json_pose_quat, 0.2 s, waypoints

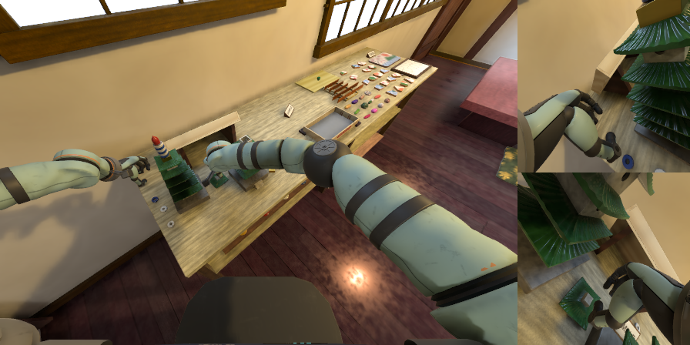R 544 168 53, 8 -9 -99, 72 69 0, 15, tips 14 20 90, 14 58 92, 5 37 63. L 480 375 119, 3 -20 -98, -99 -15 0, 24, tips 13 -14 90, 13 -64 91, 5 -37 62. Base. Head 0 46. Camera 141 3 595, 60 0 -80, 0 -100 0
{"right": {"position": [0.544, 0.168, 0.053], "rotation": [0.054, 0.391, 0.919, -0.025], "gripper": 0.015, "thumb": [0.014, 0.020, 0.090], "index": [0.014, 0.058, 0.092], "middle": [0.005, 0.037, 0.063]}, "left": {"position": [0.480, 0.375, 0.119], "rotation": [0.067, 0.755, -0.647, 0.077], "gripper": 0.024, "thumb": [0.013, -0.014, 0.090], "index": [0.013, -0.064, 0.091], "middle": [0.005, -0.037, 0.062]}, "base": [0.000, 0.000, 0.000], "head": [-0.001, 0.798]}

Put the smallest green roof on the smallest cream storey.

{"right": {"position": [0.544, 0.168, 0.054], "rotation": [0.053, 0.393, 0.918, -0.025], "thumb": [0.014, 0.019, 0.090], "index": [0.014, 0.058, 0.091], "middle": [0.005, 0.037, 0.062]}, "left": {"position": [0.459, 0.391, 0.074], "rotation": [0.065, 0.841, -0.526, 0.104], "thumb": [0.014, -0.014, 0.090], "index": [0.014, -0.064, 0.092]}, "head": [0.004, 0.806]}
